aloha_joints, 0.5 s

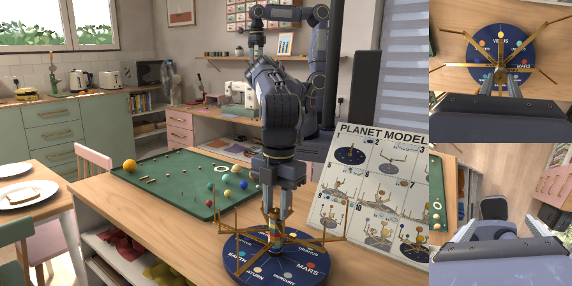R joints -19 6 15 91 -18 94 34, 353 -131 1247, 0 0 -100, 0 -100 0, 110. L joints 84 51 -52 40 47 82 138, -41 804 968, 0 0 -100, -96 29 0, 30. Torso joints 577. Base. Camera -215 1416 1317, 45 -85 -29, -89 -46 -3
[1.467, 0.894, -0.910, 0.695, 0.828, 1.424, 2.411, 0.27, -0.327, 0.106, 0.254, 1.589, -0.317, 1.646, 0.590, 1.00, 0.577, 0.000, 0.000, 0.000]

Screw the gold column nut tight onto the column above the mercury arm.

[1.493, 0.875, -0.806, 0.688, 0.731, 1.404, 1.291, 0.00, -0.327, 0.106, 0.254, 1.590, -0.317, 1.645, 0.590, 1.00, 0.577, 0.000, 0.000, 0.000]
